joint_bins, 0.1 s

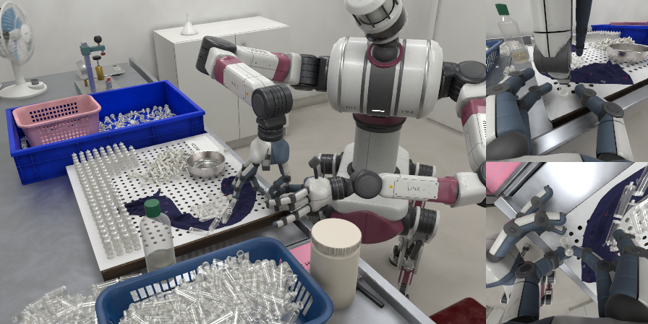R joints 153 40 67 94 -73 -85 125, 691 -232 79, 1 -5 -100, 24 -97 5, 4, tips 0 -10 142, 23 77 145, 0 12 146, -23 85 142. L joints 98 14 101 94 -143 -15 109, 684 -222 49, 34 -93 -14, -94 -33 -11, 36, tips 0 22 145, 23 -58 147, 0 -32 147, -23 -88 140. Torso joints 16. Camera 1611 30 676, -83 -29 -48, -31 95 -4

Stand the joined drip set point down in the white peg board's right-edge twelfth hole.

129 126 127 129 126 127 130 0 128 128 128 128 128 128 128 128 128 128 128 128 128 128 128 128 128 128 128 72 128 128 128 128 128 128 128 128 128 128 128 128 128
